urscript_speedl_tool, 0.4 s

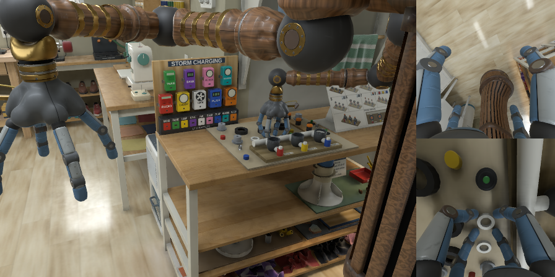R 311 611 1402, 0 100 0, -54 0 -84, 52, tips 0 -36 179, 36 0 179, 0 36 179, -36 0 179. L -293 312 550, 0 100 0, -65 0 76, 195, tips 0 110 179, 110 0 179, 0 -110 179, -110 0 179. Camera 639, 0 41 91, 100 0 0

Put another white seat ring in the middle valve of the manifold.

speedl(in_tool([0.000, 0.000, 0.002, 0.00, 0.00, 0.00]), a=5) # right
rq_move(205) # right
set_thumb([0.000, 0.014, -0.004]) # right
set_index([-0.019, 0.000, -0.008]) # right
set_middle([0.000, -0.018, -0.007]) # right
set_ring([0.021, 0.000, -0.009]) # right
speedl(in_tool([0.001, 0.000, 0.001, 0.00, 0.00, 0.00]), a=5) # left
rq_move(0) # left
set_thumb([0.000, 0.000, 0.000]) # left
set_index([0.000, 0.000, 0.000]) # left
set_middle([0.000, 0.000, 0.000]) # left
set_ring([0.000, 0.000, 0.000]) # left
